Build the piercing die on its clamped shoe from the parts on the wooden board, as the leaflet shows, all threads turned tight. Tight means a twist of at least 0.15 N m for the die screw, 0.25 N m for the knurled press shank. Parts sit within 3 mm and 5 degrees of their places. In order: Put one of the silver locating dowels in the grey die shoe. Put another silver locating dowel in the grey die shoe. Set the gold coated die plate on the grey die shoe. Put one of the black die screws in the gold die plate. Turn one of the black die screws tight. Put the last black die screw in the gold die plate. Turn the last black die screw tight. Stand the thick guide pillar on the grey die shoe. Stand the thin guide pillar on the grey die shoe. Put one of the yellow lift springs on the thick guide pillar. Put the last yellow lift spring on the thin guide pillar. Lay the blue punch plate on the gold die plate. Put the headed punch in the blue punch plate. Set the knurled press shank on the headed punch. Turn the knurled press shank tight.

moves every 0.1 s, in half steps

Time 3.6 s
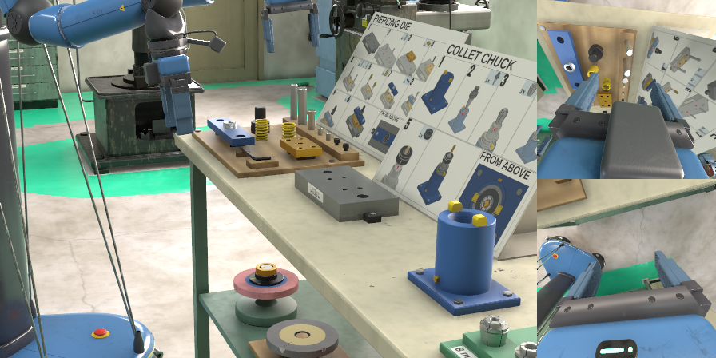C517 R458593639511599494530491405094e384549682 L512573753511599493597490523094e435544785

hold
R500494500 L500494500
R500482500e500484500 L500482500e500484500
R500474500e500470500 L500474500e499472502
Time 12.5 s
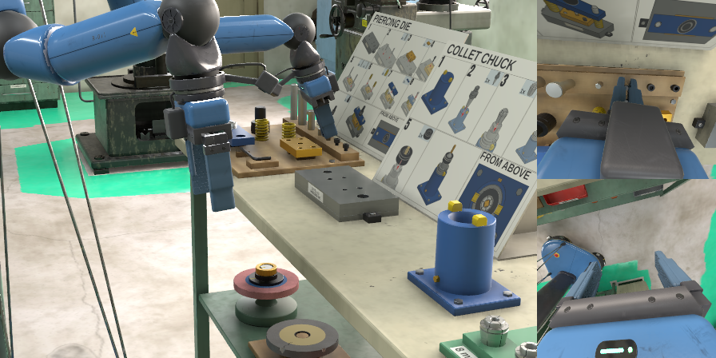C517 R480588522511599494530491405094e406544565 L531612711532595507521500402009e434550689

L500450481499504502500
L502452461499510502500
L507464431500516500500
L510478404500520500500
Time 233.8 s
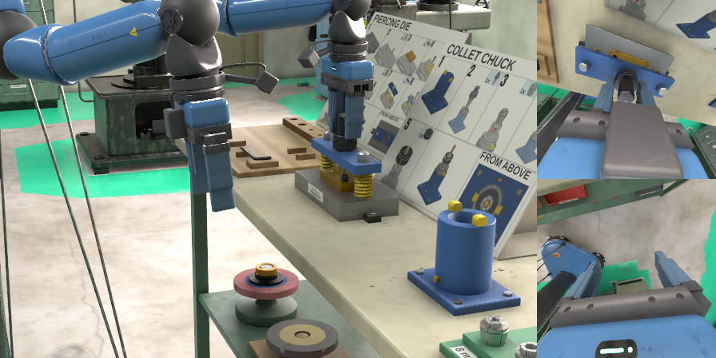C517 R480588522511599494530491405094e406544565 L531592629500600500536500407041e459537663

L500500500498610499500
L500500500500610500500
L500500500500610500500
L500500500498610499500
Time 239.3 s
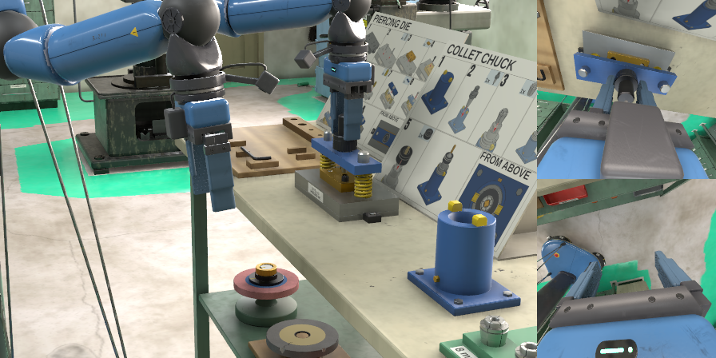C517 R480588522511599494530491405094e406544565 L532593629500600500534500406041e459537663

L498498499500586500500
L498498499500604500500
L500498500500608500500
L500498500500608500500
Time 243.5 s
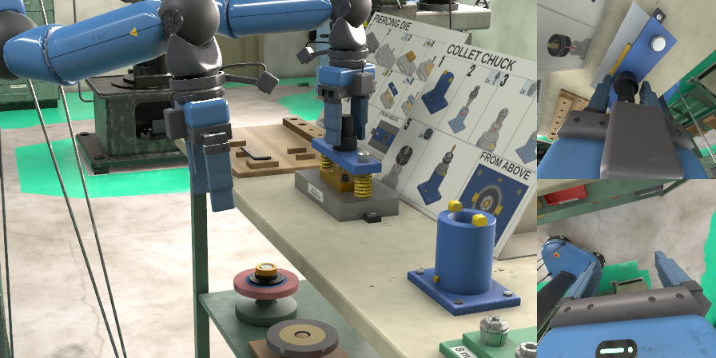C517 R480588522511599494530491405094e406544565 L532595629500600500434500425052e459537663

L497504501500390500500
L499502502500392500500
L500502500500390500500
L500504500500390500500
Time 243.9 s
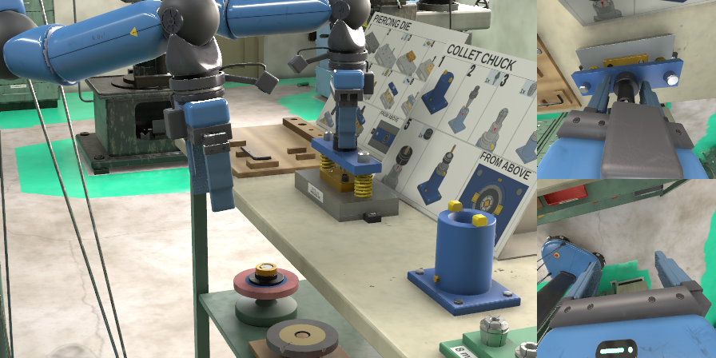C517 R480588522511599494530491405094e406544565 L531596629500600500512500401052e459537663

L500504500500392500500
L500502500499392502500
L500502500499390502500
L499502502500390500500
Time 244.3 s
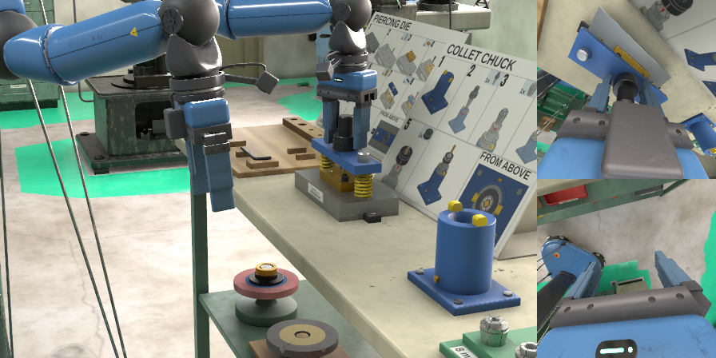C517 R480588522511599494530491405094e406544565 L532597629500600500575500434052e459537663

L499500502500390500500
L498500499500400500500
L500500500500438500500
L500500500500478500500
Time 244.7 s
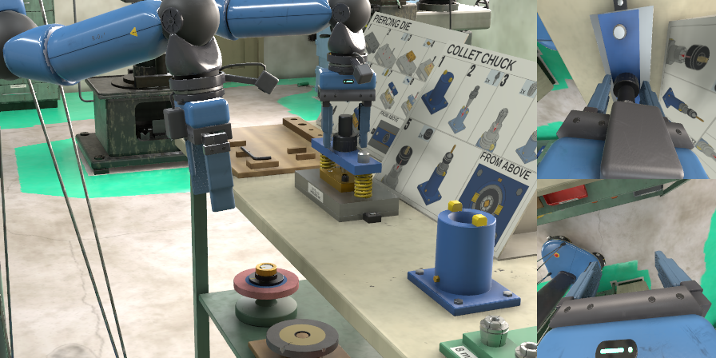C517 R480588522511599494530491405094e406544565 L531597629500600500600500507052e459537663

hold
hold
L500498500500502500496
hold
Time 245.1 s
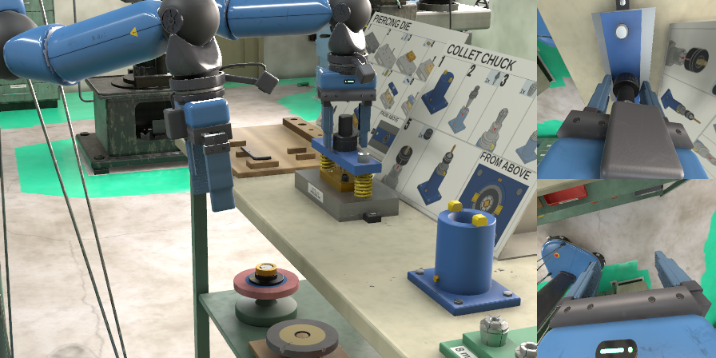C517 R480588522511599494530491405094e406544565 L531597629500600500600500508052e459537663

hold
L500500500500500500496
hold
L500500500500500500496
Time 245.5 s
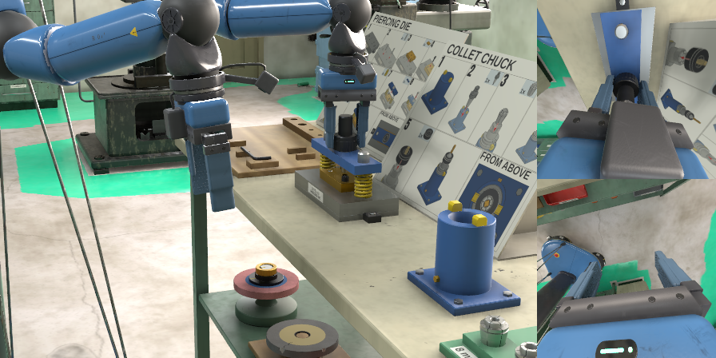C517 R480588522511599494530491405094e406544565 L531597629500600500600500508041e459537663

hold
L500498500500500500496
hold
hold
L500498500500506500500
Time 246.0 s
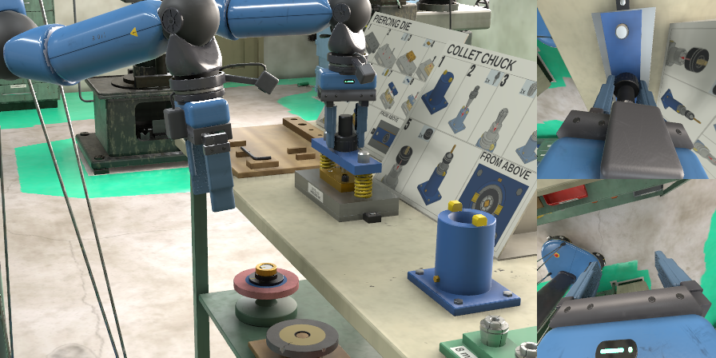C517 R480588522511599494530491405094e406544565 L531597629500600500600500508041e459537663

L500498500500546500500
L500498500500588500500
L500498500500606500500
L500498500498610499500
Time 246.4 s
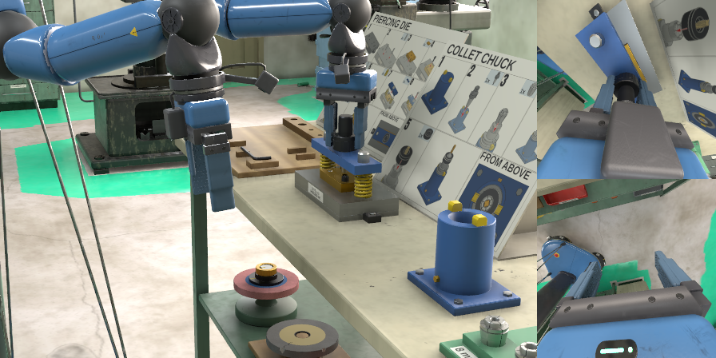C517 R480588522511599494530491405094e406544565 L531597629500600500589500455041e459537663

L500498500498610499500
L500498500501608498500
L500500500499608497500
L500500500498610499500
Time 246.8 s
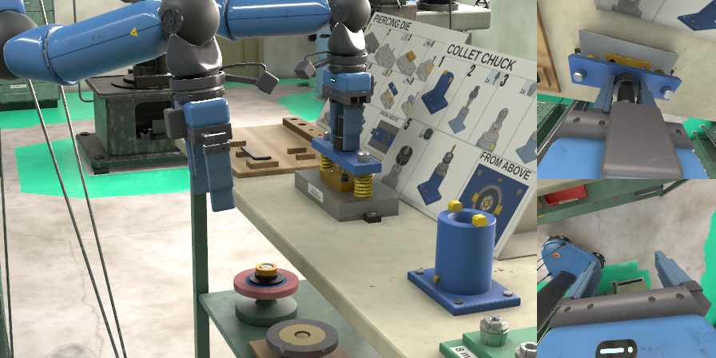C517 R480588522511599494530491405094e406544565 L531597629500600500526500403041e459537663

L500500500500610500500
L500500500500608500500
L500500500500610500500
L500500500500610500500
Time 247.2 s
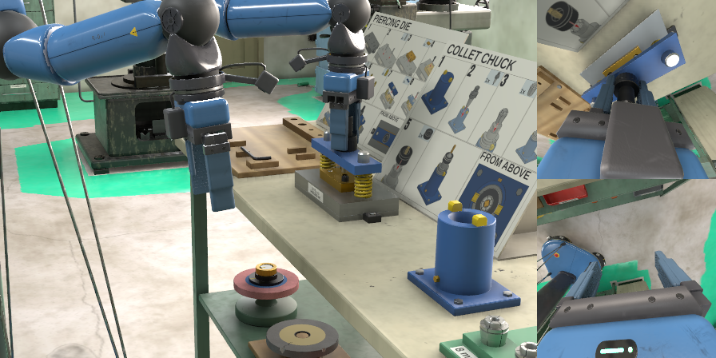C517 R480588522511599494530491405094e406544565 L531597629500600500446500416041e459537663

L500500500500610500500
L500500500500610500500
L500500500500610500500
L500500500500608500500
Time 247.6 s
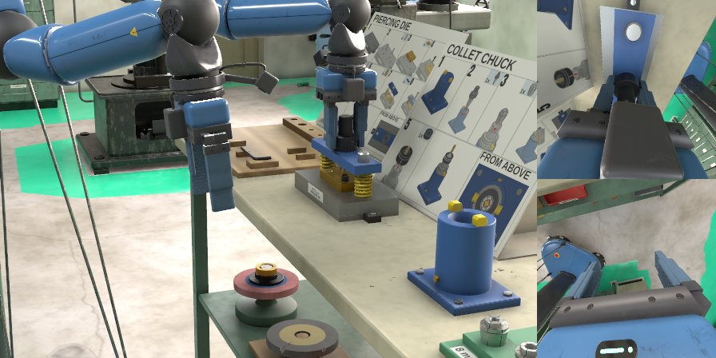C517 R480588522511599494530491405094e406544565 L531597629500600500401500485041e459537663

L500500500498608499500
L500500500498610499500
L500500500500610500500
L500500500500610500500
